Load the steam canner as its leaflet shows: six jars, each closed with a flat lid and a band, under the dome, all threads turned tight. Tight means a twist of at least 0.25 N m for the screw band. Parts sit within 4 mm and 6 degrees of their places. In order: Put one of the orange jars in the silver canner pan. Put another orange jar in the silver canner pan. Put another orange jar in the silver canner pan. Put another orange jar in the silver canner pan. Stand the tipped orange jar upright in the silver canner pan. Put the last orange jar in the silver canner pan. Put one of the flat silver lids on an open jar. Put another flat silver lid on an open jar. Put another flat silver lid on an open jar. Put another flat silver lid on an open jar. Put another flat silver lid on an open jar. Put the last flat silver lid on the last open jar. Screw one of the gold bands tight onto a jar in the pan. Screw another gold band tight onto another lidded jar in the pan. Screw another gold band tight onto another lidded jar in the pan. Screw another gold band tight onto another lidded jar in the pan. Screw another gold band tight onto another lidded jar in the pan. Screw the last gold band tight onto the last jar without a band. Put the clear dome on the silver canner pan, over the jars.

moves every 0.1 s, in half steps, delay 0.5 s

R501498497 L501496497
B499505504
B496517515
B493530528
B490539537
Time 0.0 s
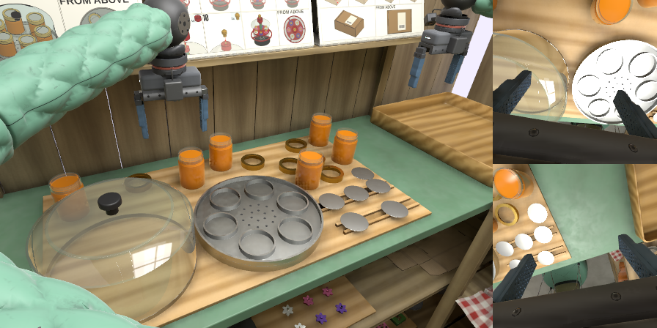C532 R624567458500600500594500533110e736529400 L468579405500600500594500533110e426543287

L488502491 B490541539
B492536534
B495523521
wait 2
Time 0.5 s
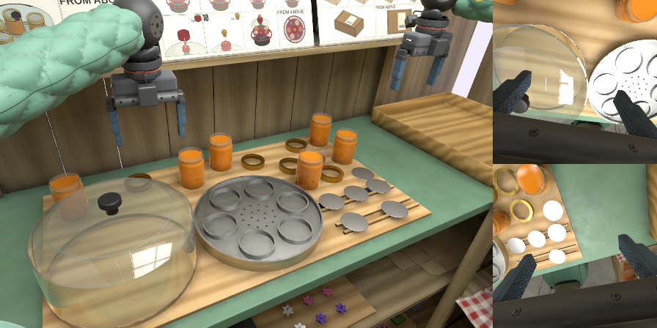C532 R607567454500600500593501538110e724529401 L454579393500600500593501538110e420544275

hold
hold
hold
hold
hold
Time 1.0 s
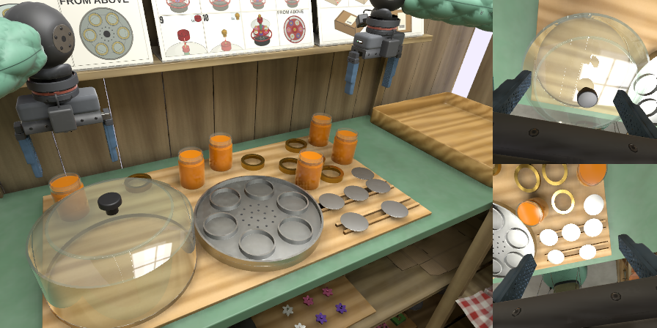C532 R579566444501600500589499545110e699530402 L431580372501600500589499545110e407543250

hold
L516504520501500502500 B500500500
L527514539503500503500
L544526569506500504500
L559534591508500504500e520498595
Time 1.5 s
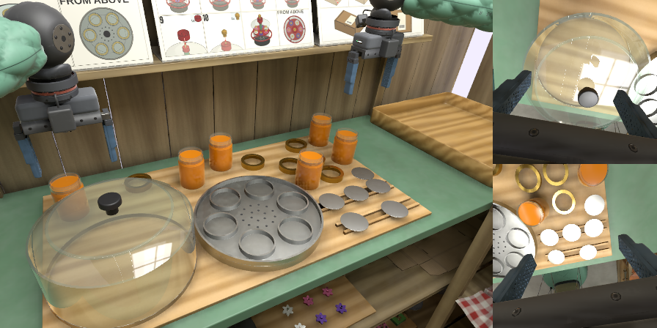C532 R579566444500600500589500545110e698529402 L431580372500600500589500545110e406544249

L568540605510500505500e527498609
L572542608510500505472e531504612
L570542609510500505500e536510615
L572542610510500505500e541512617
L570542609513500506500e544518614
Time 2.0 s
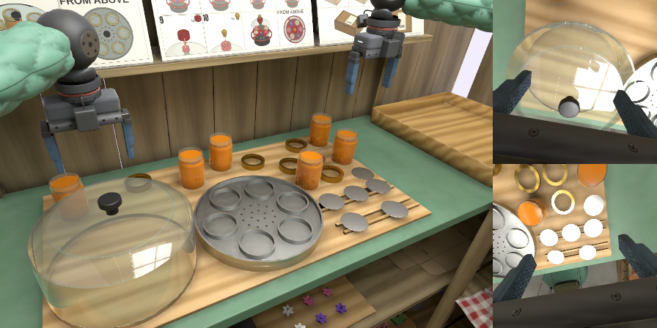C532 R579567444500600500589500545110e698529402 L436583380499600502589500545110e408544256

L570540609513500506500e550516614
L566540606510500505500e552520607
L560534595510500505500e554520600
L545526571e543520576
L529514545507500502500e529518551
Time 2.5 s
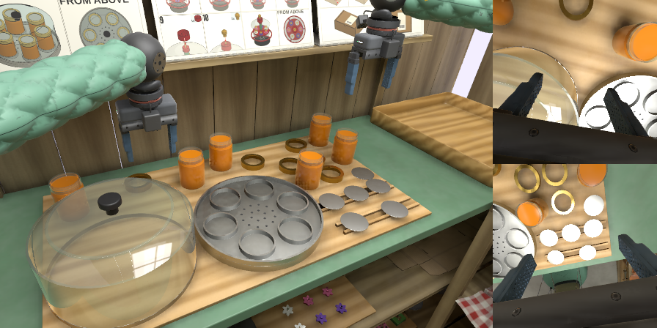C532 R579567445500600500589500545110e698529402 L455595410494599510589501546082e415543282

R498494494 L511504519e517512530
hold
L499496498
hold
hold
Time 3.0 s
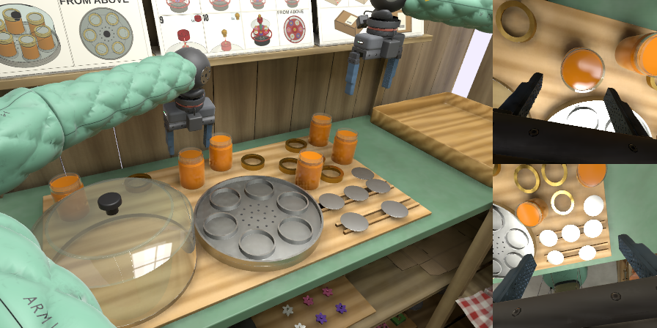C532 R580567445500600500589500545110e698529402 L470605434491598517589501546082e427546305

hold
L499496496
L498496494
L498496494
hold
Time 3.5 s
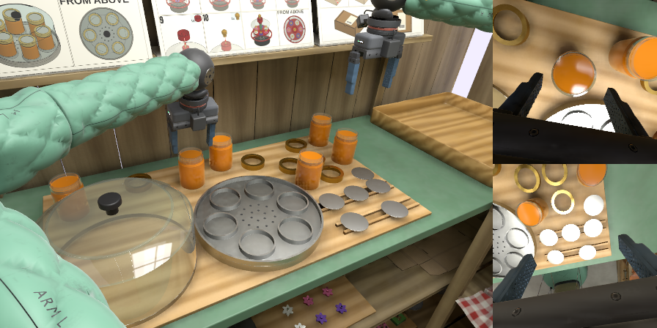C532 R580567445500600500589500545110e698529402 L471605435491598518589500546082e429546307

hold
L494526502500502500500
L492556507
L491574510
L491566512e509540524
L494550507e511528524
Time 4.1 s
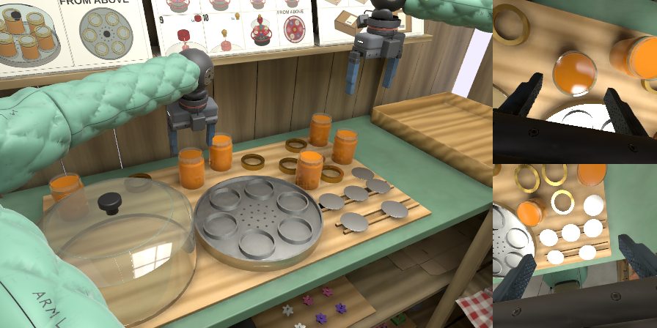C532 R579567445500600500589500545110e698529402 L471605435491598518589500546082e428546307

L497528503e509522518
L500514500
L499508498500500500474
hold
hold
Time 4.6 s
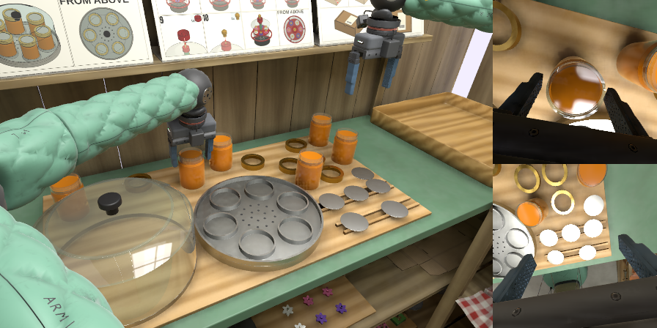C532 R579567445500600500589500545110e698529402 L470618437491598518589500545082e428553309

hold
R497500497
R485514495
R471534491 L499492498
R449562489 L500478494
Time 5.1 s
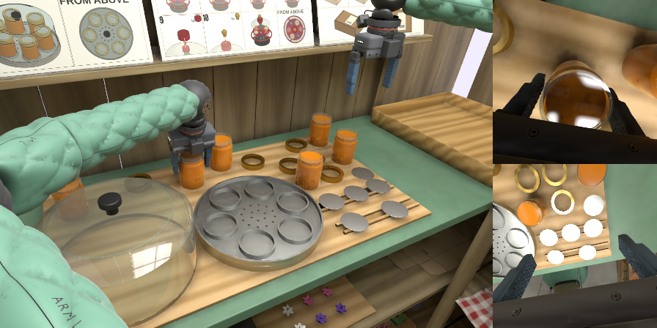C532 R579567445500600500589500545110e698529402 L469623438491598518589500545066e429555310

R433584486500500500472e440524533 L506460487
R424598483e430524534 L524444461
R423600481e425528534 L544438435
R428594484e425536534 L558448413
R435584485e428536531 L566462401
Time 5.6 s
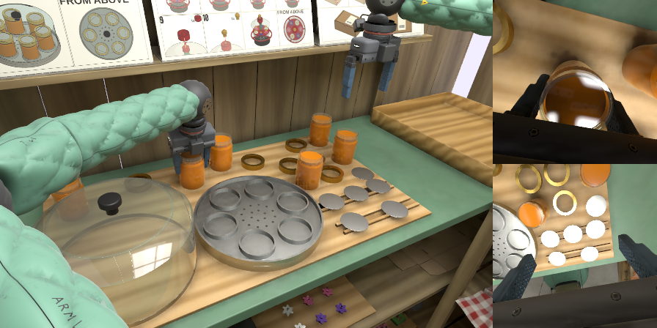C532 R577570444500600500589500545110e696530403 L469623438491598518589500545066e429555310

R449566489e441530524 L569476398
R465544492e453522517 L572484395
R483518495 L570492395
L574496394e487496475
L573502397e491498482
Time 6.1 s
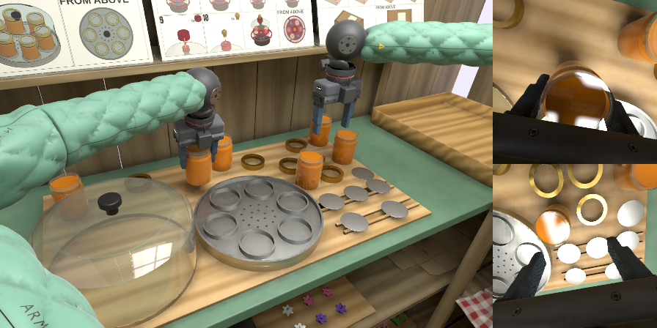C532 R560593441500600500589500545082e681536411 L475613429490598519589500545066e425548303

L572506399e493498486
L567508403e494502489
L559506417e496502495
R499498498 L547504436e501504504
L532502459e499506504
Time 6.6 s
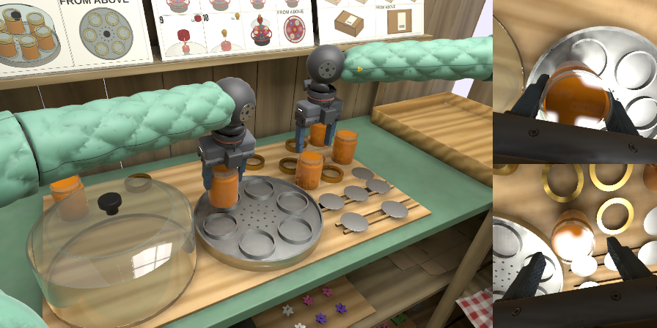C532 R550606440500600500589500545082e674539414 L493610403490598519589500545066e420544293

L517500477e503506508
hold
hold
hold
hold
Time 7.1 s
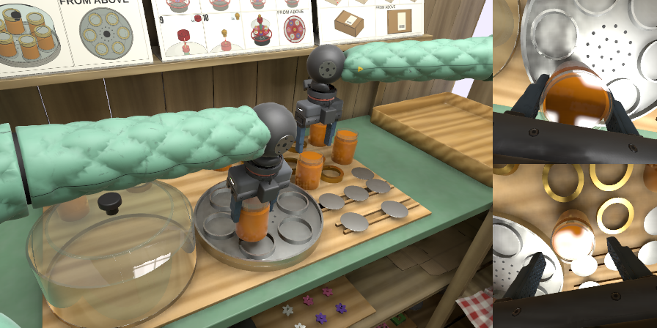C532 R550606440500600500589500545082e674539414 L510612379490598519589500545066e419543289

hold
R501492496 L501494497
hold
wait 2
R499526496 L502506499
R497556497 L502516499
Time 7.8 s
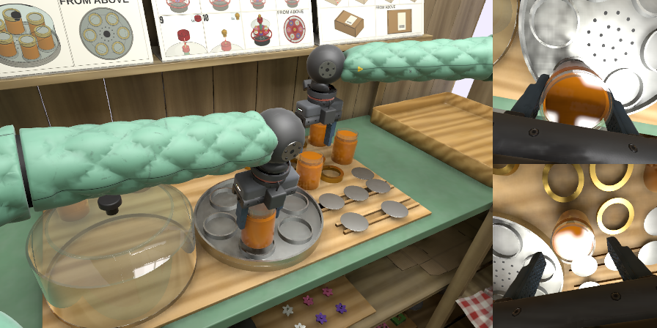C532 R550606440500600500589500545082e674539414 L512613376491598518589500545066e419543289

R497574497 L502522499
R497568499 L501518497
R499548498e482522509 L501512497502500499500
R501530497e483514506 L501506496
R501512496e487512505 L501500496
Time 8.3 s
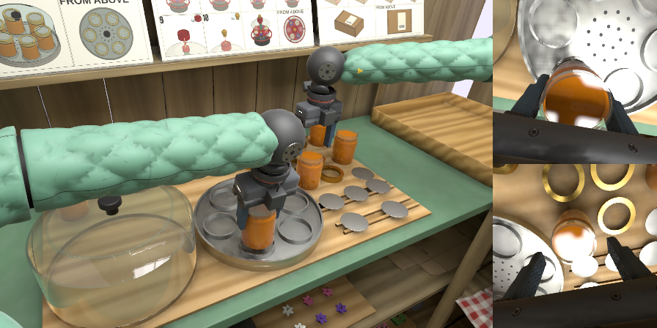C532 R550609439500600500589500545082e674540414 L512614376491598518589500545066e419543290

R501506497501500502474 L501500497500500500514
hold
hold
hold
L499496498
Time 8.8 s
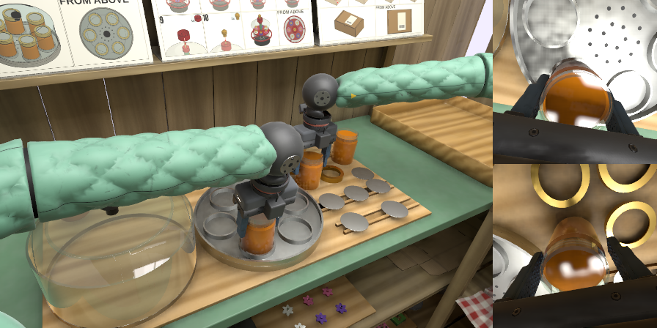C532 R550622440500600500589500545082e672546416 L512619376491598519589500545066e419546290

L502478493
L504458492e503480497
L501448497
L494448513501500502500
R499496498 L479462546503500503500
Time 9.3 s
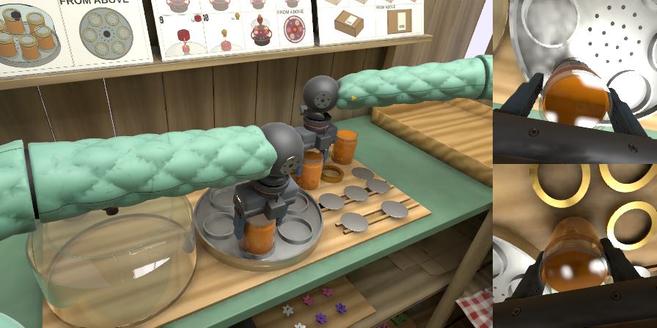C532 R550623440500600500589500545066e673547416 L512619376491598519589500545080e419546291

R499492498 L465476579505500502500
R499478496500502500500 L456486606508500504500e516508537
R498462490500504500500 L455492616510500505500e524506547
R495446468502508499500 L461494619513500506500e529510555
R489440442502514499500 L462498623513500506500e530518559
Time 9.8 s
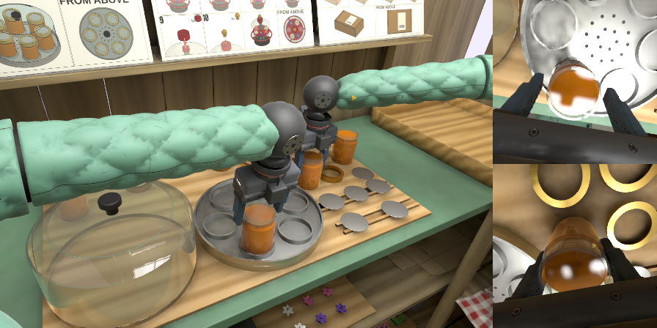C532 R550623440499600500589501545066e673547416 L512609378490598519589500545080e419541289

R479452414500522500500 L466498623514500508500e535520566
R473472397500528500500 L467500625515500507500e540518568
R468488390500530500500 L470498626515500505500e543518570
R468494388500530500500 L471498625513500506500e544522569
R467498386498530501500 L476496620513500506500e550522571
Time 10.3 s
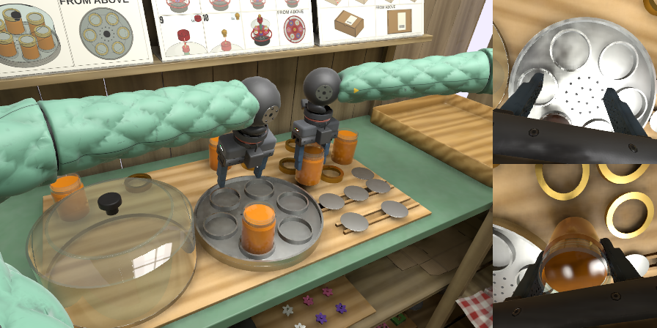C532 R549618437500600500591500542066e673544415 L502607403487596525589500545080e424541297

R468500390498530501500 L479494606513500506500e547522564
R469500398500528500500 L482492579510500505500e538520550
R472498412500524500500 L488494549508500504500
R480498433500518500500 L493496522
R488496455500512500500 L498496507
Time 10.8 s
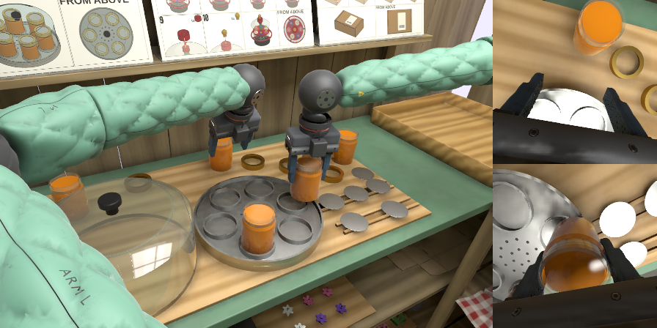C532 R542612410500600501598500517066e667536414 L494607439482592535589500545080e433544313

R493496475
hold
L501496497
hold
R501496497500502500500
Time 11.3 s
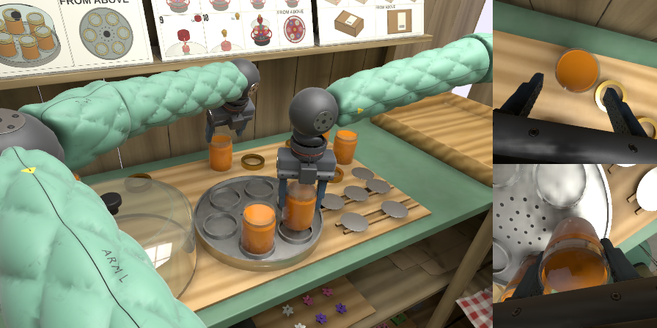C532 R535613389500600501600500497066e656531414 L490607455480589540589500545080e440546322

hold
R501500497 L497510503
R501508496 L493536515
R501516496 L487558524
R499520498 L484564527e517546530
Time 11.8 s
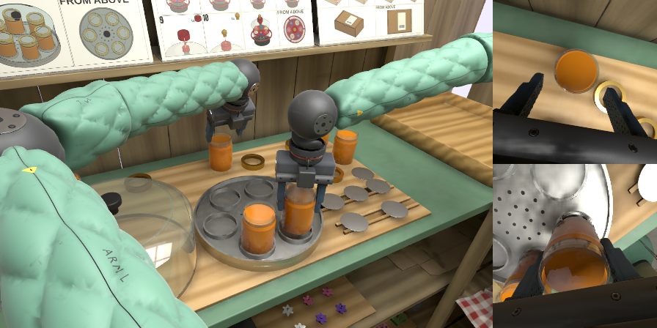C532 R534613386500600500600500495066e654531414 L490607455479589541589500545080e440546322

R499516498 L487552522
R501508497 L492534514
R501500496 L496516506
R499498498 L496506501
R499500498500500500514 L500500500500500500476
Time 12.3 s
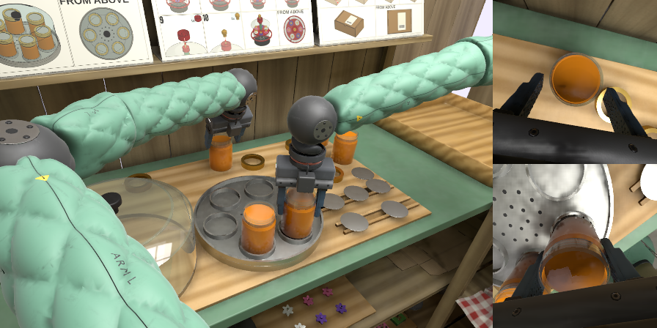C532 R534616386500600500600500494066e654532414 L489615459480589540589500545080e441550324

hold
hold
L499498498
hold
hold
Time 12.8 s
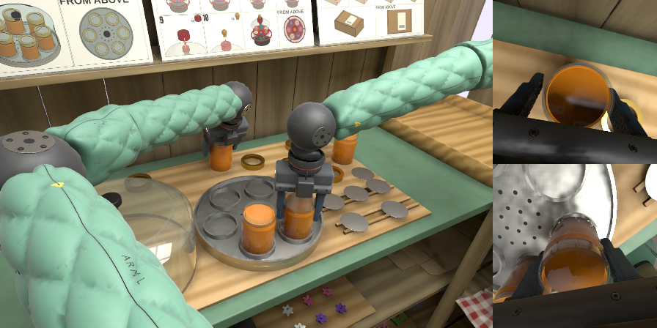C532 R534619386500600500600500494066e653534415 L487622462479589541589500545080e443555326

R499486498e496496499
R499466498
R500452506 L500488494
R502454523 L500476489
R507464553 L502460470
R517474587e529514502 L504452441e476478470
R529484613e539520503 L506450411e461474451
